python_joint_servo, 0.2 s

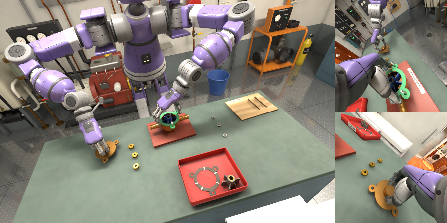R joints 113 80 -120 123 -145 38 -119, 433 -294 47, -1 1 -100, 99 17 -1, 30, tips 15 24 124, 24 69 125, 6 70 125, -10 43 56. L joints 120 38 -116 114 96 -32 -18, 406 8 97, -1 1 -100, -6 100 1, 91, tips 14 4 124, 21 -101 125, 4 -102 125, -12 -98 122. Torso joints 433. Base. Camera 952 -94 607, -74 14 -66, 28 95 -12
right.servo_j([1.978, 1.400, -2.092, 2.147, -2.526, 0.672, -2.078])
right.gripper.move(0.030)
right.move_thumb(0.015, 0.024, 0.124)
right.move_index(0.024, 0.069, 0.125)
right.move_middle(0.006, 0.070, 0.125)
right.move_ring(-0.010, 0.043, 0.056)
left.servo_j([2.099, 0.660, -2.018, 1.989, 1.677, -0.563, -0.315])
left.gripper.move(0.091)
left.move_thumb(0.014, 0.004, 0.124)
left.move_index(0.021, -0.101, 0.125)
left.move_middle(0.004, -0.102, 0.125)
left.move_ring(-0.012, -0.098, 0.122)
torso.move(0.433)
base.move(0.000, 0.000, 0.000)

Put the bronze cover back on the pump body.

right.servo_j([2.032, 1.434, -2.077, 2.187, -2.438, 0.717, -2.151])
right.gripper.move(0.015)
right.move_thumb(0.017, 0.043, 0.119)
right.move_index(0.023, 0.060, 0.123)
right.move_middle(0.006, 0.059, 0.121)
right.move_ring(-0.010, 0.042, 0.057)
left.servo_j([2.146, 0.698, -1.999, 2.022, 1.718, -0.596, -0.323])
left.gripper.move(0.096)
left.move_thumb(0.015, 0.012, 0.123)
left.move_index(0.021, -0.107, 0.124)
left.move_middle(0.004, -0.106, 0.125)
left.move_ring(-0.012, -0.105, 0.122)
torso.move(0.435)
